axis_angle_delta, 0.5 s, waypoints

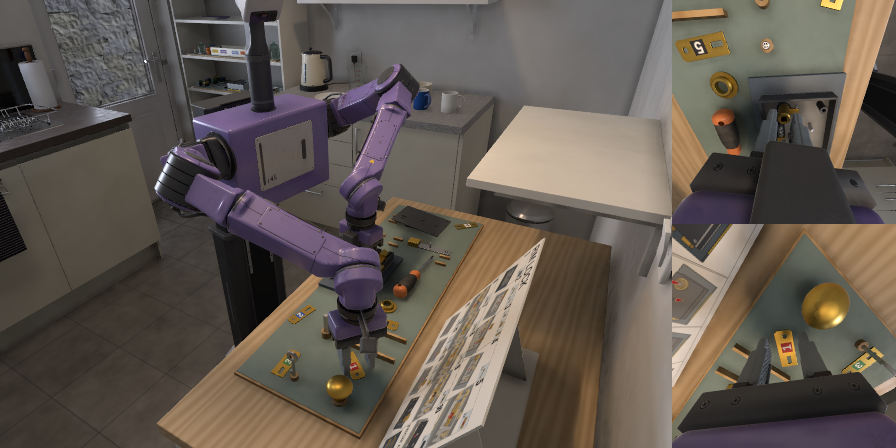R 610 -279 42, 0 0 -100, -47 -88 0, 39. L 441 -64 63, 0 0 -100, -100 3 0, 22. Base. Camera 983 -720 679, -59 63 -50, 74 67 -3

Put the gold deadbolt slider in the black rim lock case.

right position: 0.0 0.0 0.0
left position: -1.1 11.0 1.4; rotation: 0.00 0.00 1.00 48.9; gripper: 3.7
base: 0.0 0.0 0.0
